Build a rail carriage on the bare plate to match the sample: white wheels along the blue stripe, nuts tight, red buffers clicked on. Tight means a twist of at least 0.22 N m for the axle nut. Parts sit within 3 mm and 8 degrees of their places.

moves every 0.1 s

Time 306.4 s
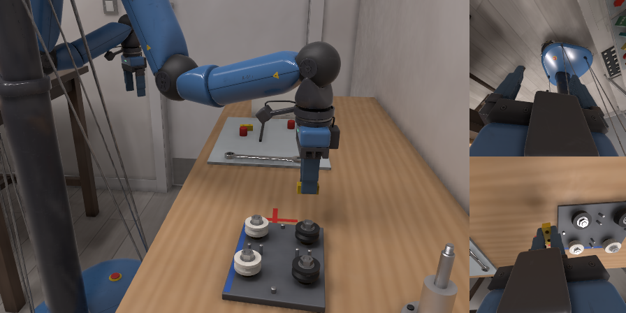C522 R535584421500600501493501400015e471540468 L410584613500600500559500419094e356544558

R487500435499506500500
R489502442499506500500
R491503452499505500500
R493507463499504500500
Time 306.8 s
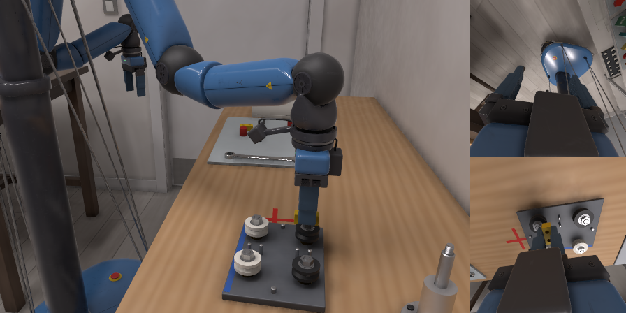C522 R531585397500600501485501401015e474533455 L410584613500600500559500419094e356544558

R494511474499503500500
R497513487499502500500
R499511495
R500508499
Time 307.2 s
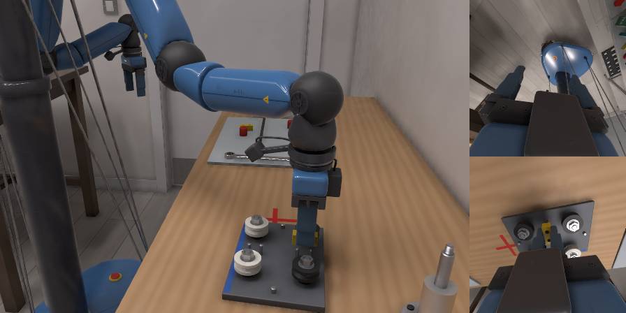C522 R530591392500600500482500402015e475531451 L410584613500600500559500419094e356544558

R500505500
hold
hold
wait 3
R499502501
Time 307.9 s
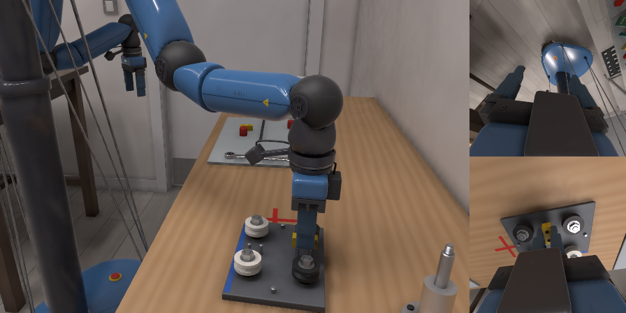C522 R530592392500600500482500402015e475531451 L410584613500600500559500419094e356544558

R499504501
R499504500
R500502500
R500502500
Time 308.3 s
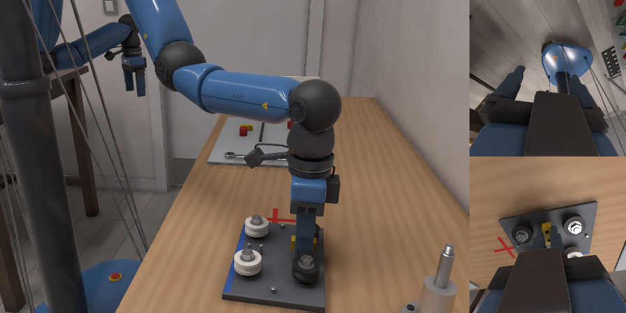C522 R529593392500600500482500402015e475531451 L410584613500600500559500419094e356544558

R500503500
R500503500
R500503500
hold
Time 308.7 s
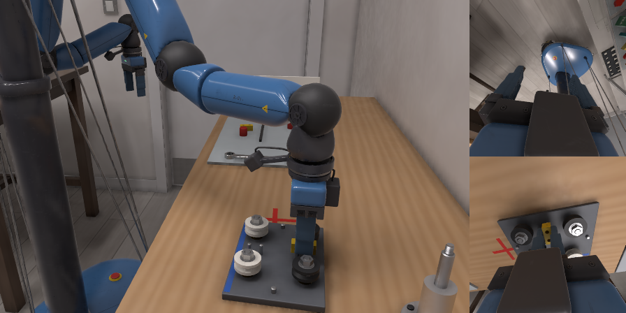C522 R529595392500600500482500402015e475531451 L410584613500600500559500419094e356544558

hold
hold
R500503500
R500507500
